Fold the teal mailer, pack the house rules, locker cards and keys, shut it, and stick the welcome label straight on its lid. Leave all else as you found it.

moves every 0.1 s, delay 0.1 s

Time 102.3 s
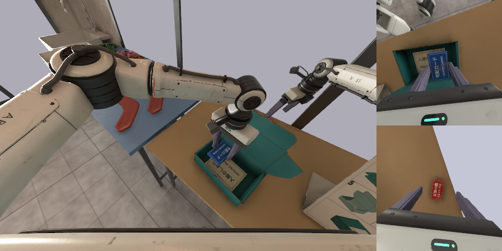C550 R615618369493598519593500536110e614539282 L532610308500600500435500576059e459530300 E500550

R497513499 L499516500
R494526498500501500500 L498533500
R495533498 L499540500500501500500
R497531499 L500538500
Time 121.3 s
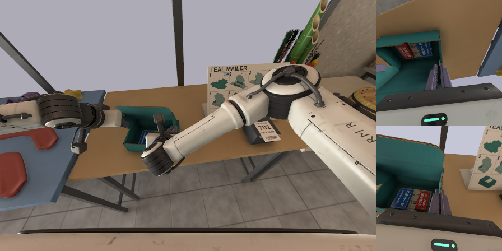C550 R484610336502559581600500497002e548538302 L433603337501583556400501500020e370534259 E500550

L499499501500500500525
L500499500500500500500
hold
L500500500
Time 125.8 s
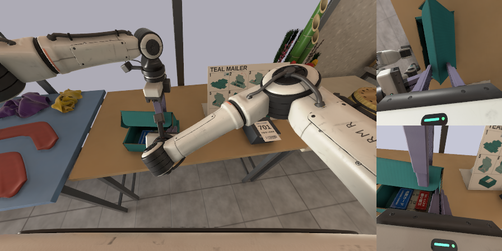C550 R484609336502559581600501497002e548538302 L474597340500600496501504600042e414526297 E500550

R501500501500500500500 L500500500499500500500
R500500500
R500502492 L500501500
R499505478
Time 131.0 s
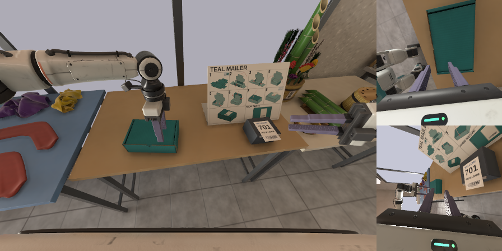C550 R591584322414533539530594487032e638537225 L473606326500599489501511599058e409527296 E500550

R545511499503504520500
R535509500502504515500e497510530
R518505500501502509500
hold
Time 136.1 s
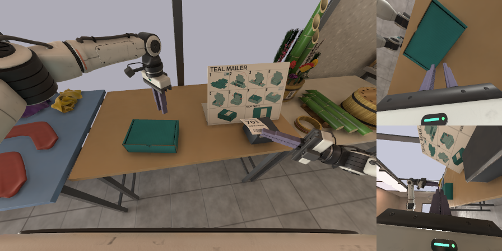C550 R568598323413506549501599490000e637542237 L469603359502600494426505567026e425529301 E500550

R446497491500502500500 L487488504503467502500e487488496
R450499492500502500500 L490491477503469502500e462482490
R449499492e496506517 L491493465503471502500e457481486
R446500491500502500500e494510523 L492494464502473501500
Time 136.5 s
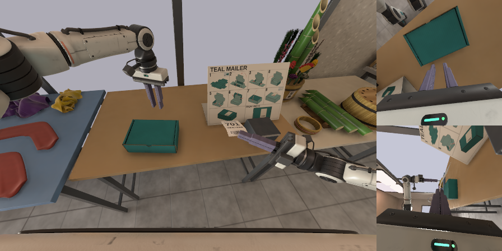C550 R545597319415506552501599490000e637543238 L464598358501600499403501524026e421525299 E500550

R443501491500503500500 L495495472500480501500
R442502490 L498498486
R442501491500502500500 L500500497499498500500
R442500492500503500500e480534530
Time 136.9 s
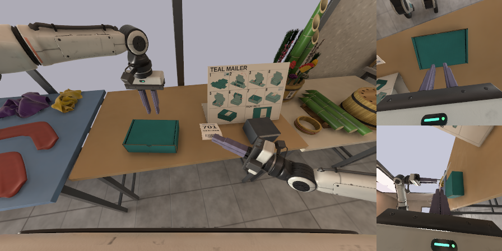C550 R520597315416506554500599490000e633550249 L462597349499600500400499502026e410520295 E500550

R442500493500503500500e473536534 L500500500
R442502497500503499500e465535539
R443505503500502499500e458532541
R444508513e452526541
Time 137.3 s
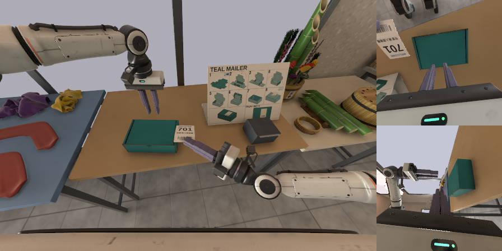C550 R494597313418506557500599490000e622566263 L462597348499600500400499501026e410521295 E500550

R447510522e450520538
R451511530
R457511532
R464510529
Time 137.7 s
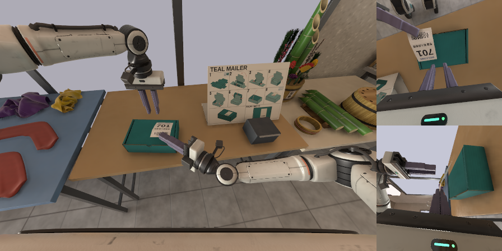C550 R471601322418505558500599490000e600575279 L462597348499600500400499502026e410520295 E500550

R475508521
R490504511
hold
R502500501500501500500
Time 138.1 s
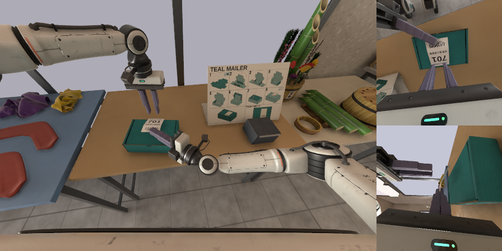C550 R462603329418506558500599490000e588578285 L462597348500600500400500502026e411520295 E500550

R501500501
hold
hold
R502508500 L501513500
R503516500 L503526500
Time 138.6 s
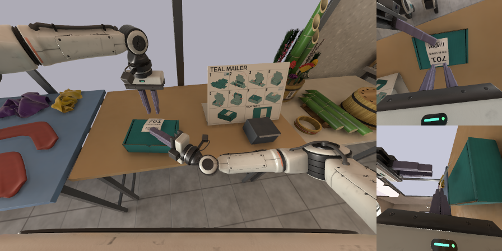C550 R462603329419506558500599490000e588578285 L462597349500600500400500502026e410520295 E500550

R503519500 L503532500
R503517500 L503530501
R502510500 L501530500e503512503
R500504500 L500529500e504511503
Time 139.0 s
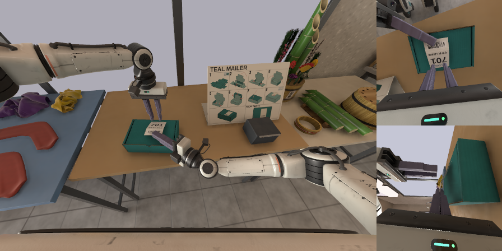C550 R463611329419506558500599490000e588582282 L463609349500600500400500502026e412527297 E500550

L500524500
L500518500
L500508500
L500507500
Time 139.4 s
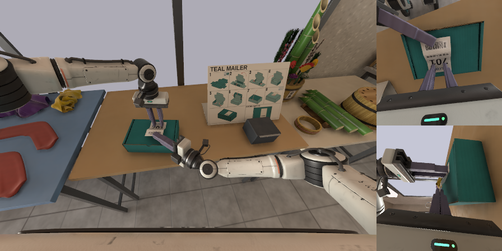C550 R463612330419506558500599490000e588582282 L463618349500600500400500502025e413531298 E500550

hold
hold
R500499500500500500514
hold
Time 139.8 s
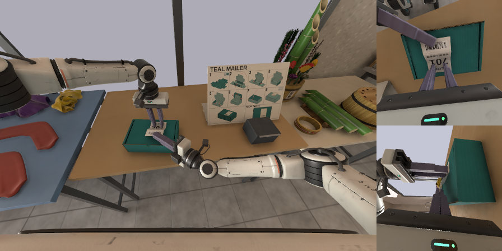C550 R463612330419506558500599489000e588582282 L463618349500600500400500502025e413531298 E500550

hold
hold
hold
hold
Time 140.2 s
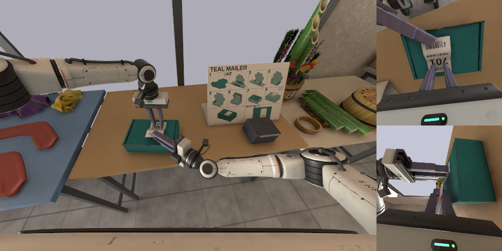C550 R463611330419506558500599490014e588582282 L463618349500600501400500502025e412531298 E500550

R500501497
R500501489
R500500482
R500498480
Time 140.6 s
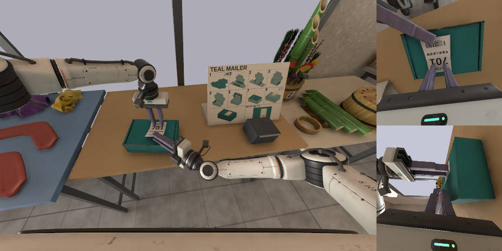C550 R463611327419506558500599490014e589582282 L463618349500600501400500502025e412531298 E500550

R507496478 L500503500
R520495477 L500497500
R529494477 L500493490
R532493477 L500493473
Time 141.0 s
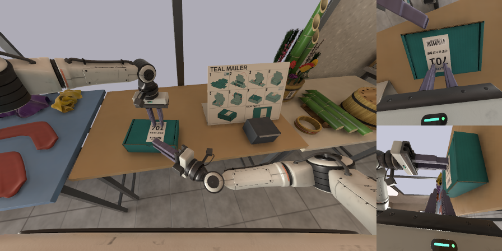C550 R467610317419506558500599489014e594583278 L463618349500600500400500502026e413530297 E500550

R524495481 L499500470
R511497492 L499508483e492497496
L499511496
R500500501 L500509500
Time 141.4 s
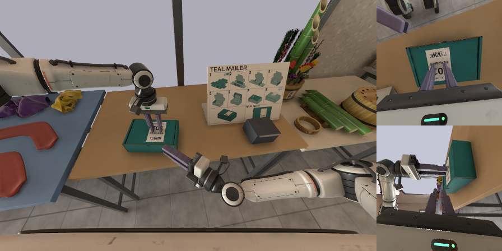C550 R477608310419506558500599489014e603580273 L463618339500600501400500502026e407529295 E500550

L500503501
L500496501
L500493490
L500494471
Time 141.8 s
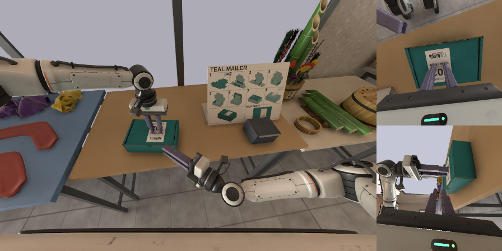C550 R477608310419506558500599489014e603580273 L463618339500600500400500502026e407528295 E500550

L499501468
L499508483
L500511496
L500509500
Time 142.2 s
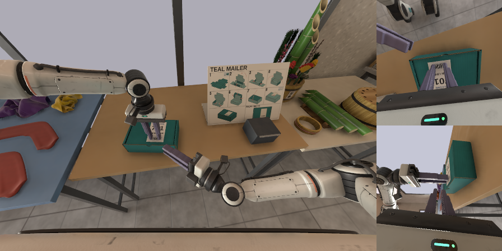C550 R477608310419506558500599490014e604580273 L463618329500600500400500501026e402527292 E500550

L500507501
hold
L500501501
L500492501
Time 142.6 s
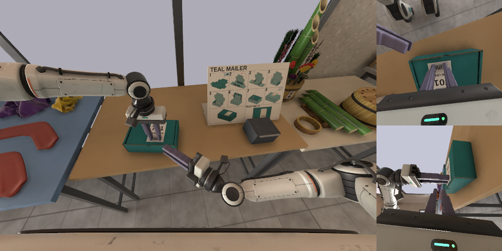C550 R477608310419506558500599490014e603580273 L463619329500600501400500501026e402528293 E500550

L500476501e500486498
L500461500e497479495
L500466499e497482495
L500484500
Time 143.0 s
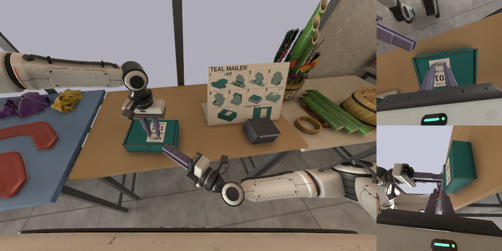C550 R477608310419506558500599490014e603580273 L463610329500600500400500502026e401523291 E500550

hold
L500500500
hold
R507492500500500500540 L493492495500500500540
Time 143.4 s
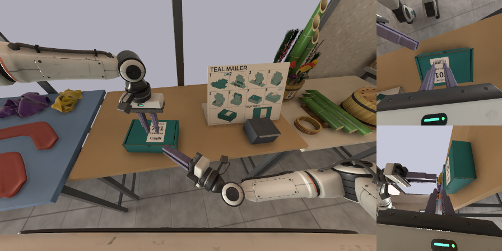C550 R477608310419506558500599489014e603580273 L463606329500600500400500502026e401521290 E500550

R519476500500500500540 L481478486500500500540
R528465500500500500540 L472468479500500500540
R530462499501500500540 L469466476500500500540
R530461500501500500540 L470466477500500500540
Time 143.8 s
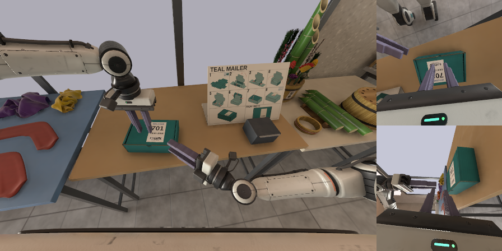C550 R485599310419506558500599489039e611573271 L456597324500600500400500502040e393518284 E500550

R530461500500500500523 L470466477
R523470500 L476473482
R510486500 L488487491
hold
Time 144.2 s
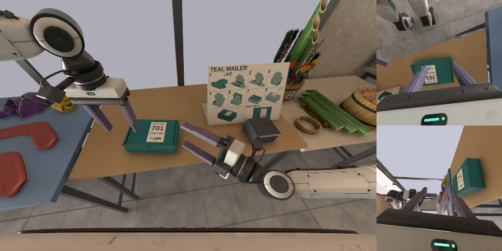C550 R497584310419506558500599490080e624560264 L444584315500600501400500502080e382515272 E500550

hold
hold
hold
hold
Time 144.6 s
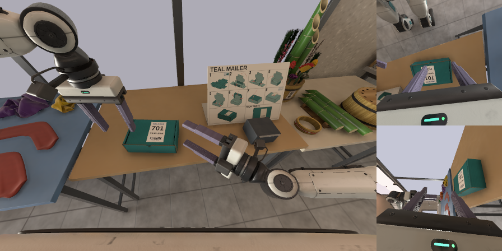C550 R497583310419506558500599490080e624559264 L443583314500600500400500502080e381515271 E500550

hold
hold
hold
hold
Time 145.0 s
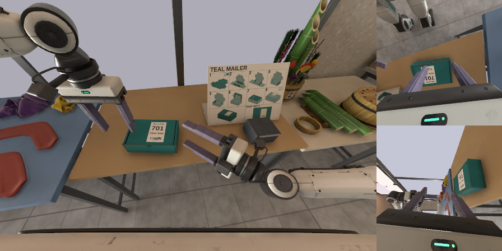C550 R497583310419506558500599490080e624559264 L443583314500600500400500502080e381515271 E500550

hold
hold
hold
hold
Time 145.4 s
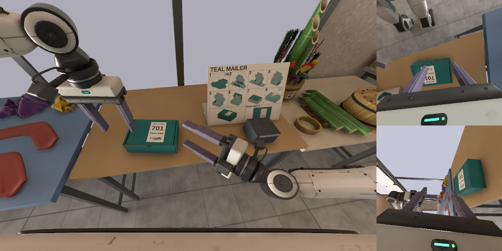C550 R497583310419506558500599490080e624560264 L443583314500600500400500502080e381515271 E500550

done
